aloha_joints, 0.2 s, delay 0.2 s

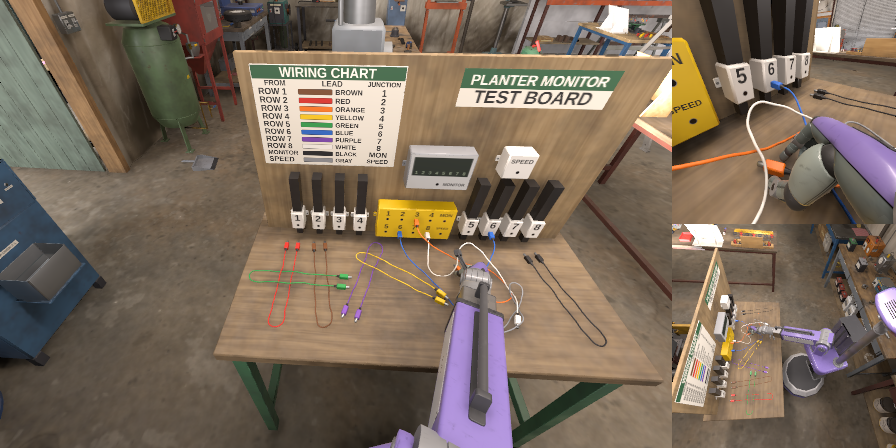R joints 37 71 55 -9 -22 63, 599 -393 875, 59 11 -80, 16 -99 -2, 9, tips 15 27 122, 15 67 122, 6 36 87, -8 31 78, -19 32 71. Torso joints 705. Base. Camera 38 154 1692, 73 -14 -67, -19 -98 0
[0.654, 1.234, 0.055, -0.151, -0.375, 1.101, 0.10, 0.015, 0.027, 0.122, 0.015, 0.067, 0.122, 0.006, 0.036, 0.087, -0.008, 0.031, 0.078, -0.019, 0.032, 0.071, 0.705, 0.000, 0.000, 0.000]

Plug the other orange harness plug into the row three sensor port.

[0.652, 1.234, 0.057, -0.136, -0.375, 1.083, 0.10, 0.015, 0.029, 0.122, 0.015, 0.070, 0.122, 0.007, 0.036, 0.087, -0.008, 0.031, 0.078, -0.018, 0.032, 0.071, 0.705, 0.000, 0.000, 0.000]
